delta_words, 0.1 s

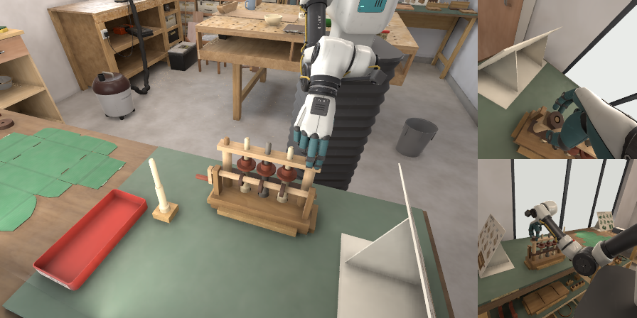R 182 377 458, 2 100 -1, -34 0 -94, 42, tips 15 18 124, 24 75 125, 7 75 125, -10 40 65, -22 40 58. Base. Camera 607, 0 65 76, 100 -1 0

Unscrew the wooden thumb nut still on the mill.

R right 1 near 1 cw 31 tipleft 1 open 1t500499500i500500500m500500500r500500501l500500501 B500500500
